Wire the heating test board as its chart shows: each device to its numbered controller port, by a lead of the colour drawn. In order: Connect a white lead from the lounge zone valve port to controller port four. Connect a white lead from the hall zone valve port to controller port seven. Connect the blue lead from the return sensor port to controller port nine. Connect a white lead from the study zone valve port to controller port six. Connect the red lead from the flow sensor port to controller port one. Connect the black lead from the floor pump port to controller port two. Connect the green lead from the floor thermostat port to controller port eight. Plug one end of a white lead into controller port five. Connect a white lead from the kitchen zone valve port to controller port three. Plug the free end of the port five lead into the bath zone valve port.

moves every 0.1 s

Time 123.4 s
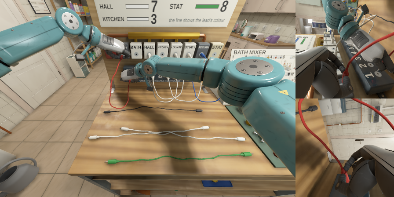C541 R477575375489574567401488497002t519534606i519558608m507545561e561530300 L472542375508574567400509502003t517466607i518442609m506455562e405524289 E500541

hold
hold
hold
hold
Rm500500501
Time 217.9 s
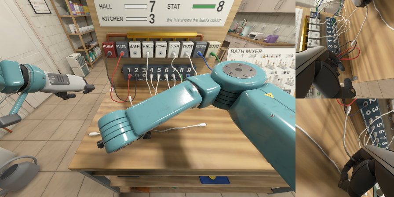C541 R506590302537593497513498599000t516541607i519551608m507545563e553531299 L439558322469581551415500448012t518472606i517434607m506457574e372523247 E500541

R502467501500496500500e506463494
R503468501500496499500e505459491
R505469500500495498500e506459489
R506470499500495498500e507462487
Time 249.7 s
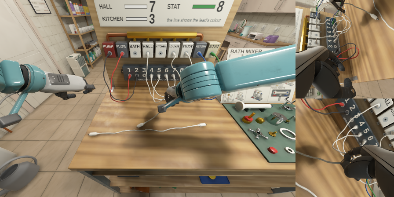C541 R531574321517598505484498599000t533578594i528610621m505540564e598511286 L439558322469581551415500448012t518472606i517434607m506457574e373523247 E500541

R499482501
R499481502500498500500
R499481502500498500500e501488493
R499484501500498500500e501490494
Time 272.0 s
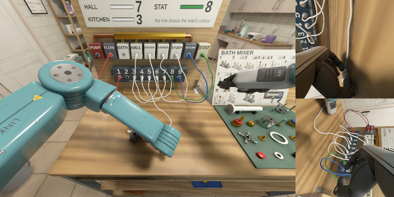C541 R576549319523574563406500535012t518528607i517566608m506543574e638532235 L484602309430571501501503400010t516471606i518435607m506456574e456533299 E500541

L499503500500500500500i500505500
Li501505500
Lt502498500
Lt502498500i501505500
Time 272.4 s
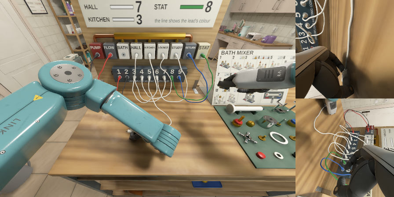C541 R576549319523574563406500535012t518528607i517566608m506543574e638532236 L484602309430571502502504400004t517467606i518440608m506456574e456533299 E500541

Lt501497500
L500502499t501501500i500501500
L500499499t501498499i500503499m500500499
L500493499t502495497i501506497m500500497
L500481499t501492496i501508496e498485499
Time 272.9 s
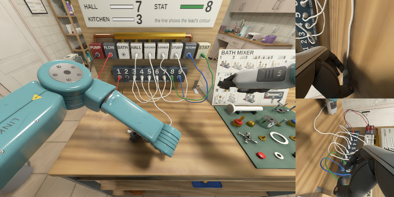C541 R576549319523574563406500535012t518528607i517566608m506543574e638532235 L484601309430571501501503400003t517467606i518441608m506456574e456532299 E500541

L500473500t501496498i501504498m500500497e498476497
L500474500t500497499m500500497e499477496
L500479500m500500497e497483497
L500488500m500500497e499491498
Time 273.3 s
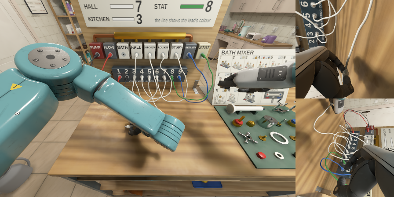C541 R576548319523574563406500535012t518528607i517566608m506543574e638532235 L484590308430571501501503400002t518466606i519442608m506456569e455523298 E500541

Lm500500497
hold
Lm500500497
hold
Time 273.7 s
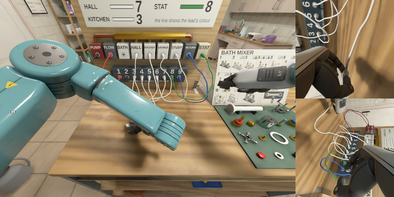C541 R576549319523574563406500535012t518528607i517566608m506543574e638532235 L484589308429571501501503400002t518466606i519442607m506456566e455522298 E500541

hold
hold
hold
L499493501500502500500
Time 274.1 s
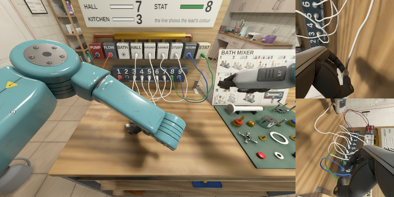C541 R576549319523574563406500535012t518528607i517566608m506543574e638532235 L484589308429571501501503400002t518466606i519442607m506456565e455522298 E500541

L498484502500504500500t500494497i501506497m500499500
L496473505501509499500t500490495i501509495m500499499e488467492
L493467509501514499500e483453485
L491464512500518500500t501490495i502510495e476449480
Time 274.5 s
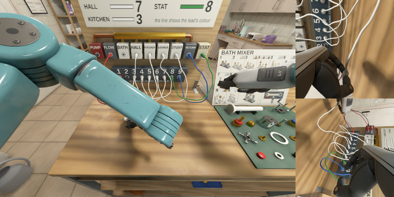C541 R576549319523574563406500535012t518528607i517566608m506543574e638532235 L482580311431571511489504401003t517466606i518442607m506455564e450511295 E500541

L490465514500519500500t501489495m500500499
L490466515500520499500t502487493i503513493
L490466515500520499500t502484491i503514491
L490466515501520499500t502482490i503516490
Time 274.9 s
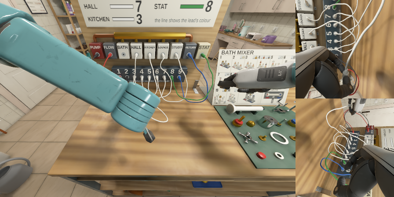C541 R576549319523574563406500535012t518528607i517566608m506543574e638532235 L478565318437572530461504408003t517466606i518442608m506455563e434498288 E500541

L491466515501520499500t502480488i504518488
L490470516500520499500t503479487i504520486
L490474517500520499500
L490480519500520499500
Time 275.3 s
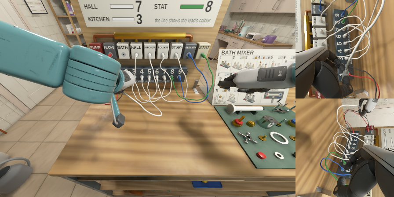C541 R576549319523574563406500535012t518528607i517566608m506543574e638532235 L475553325449572547437505423002t516466606i519442608m506455563e414497280 E500541

L490484519500520499500
L490486519500520499500
L490486519500520499500
L490486520500520499500
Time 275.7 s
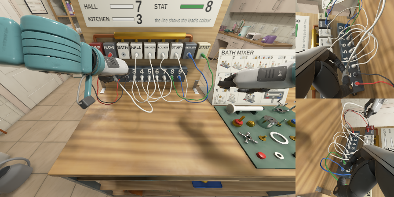C541 R576549319523574563406500535012t518528607i517566608m506543574e638532235 L472546333466573559417506444002t517466606i519442608m506455563e398503274 E500541

L490486520500520499500
L491488523500520499500
L494491528500520499500
L499496538500521500500
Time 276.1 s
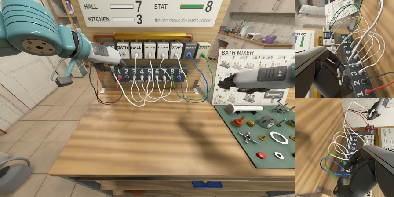C541 R576549319523574563406500535012t518528607i517566608m506543574e638532235 L469541343485574566405507470002t517466606i519442608m506455563e390509270 E500541

L503500547500521500500
L505503551500519499500
L505503551500517499500
L504502545501512500500e527518529
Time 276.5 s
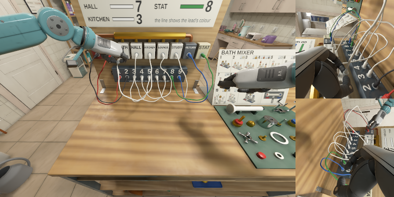C541 R576549319523574563406500535012t518528607i517566608m506543574e638532235 L471542363504575566400508496002t517466606i519442608m506455563e397517281 E500541

L502502538501507500500e526512523
L501500527501503500500e520506515
L500500516e512503508
L500500507
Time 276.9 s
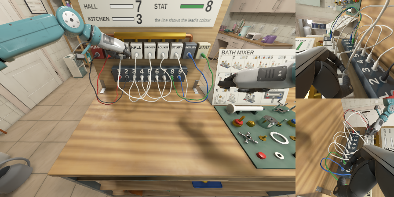C541 R576549319523574563406500535012t518528607i517566608m506543574e638532235 L472542375508574566400508503002t517466607i519442608m506455563e406521288 E500541

Lt502482489i503517488m500499499
L500500501t502486492i502514491m500499498
Lt502490495i502510494
Lt502491495
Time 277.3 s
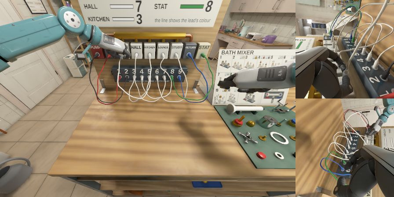C541 R576549319523574563406500535012t518528607i517566608m506543574e638532235 L472542376508574567400508503002t517465606i522442608m506454561e407521289 E500541

Lm500500501
hold
hold
L500499501501501500500
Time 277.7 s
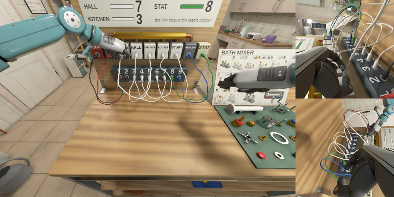C541 R576549319523574563406500535012t518528607i517566608m506543574e638532235 L472542376508574567400508503002t517466606i521442608m506454562e407521289 E500541

L500499502
L500499504501501500500
L500499505502501500500
L501500505
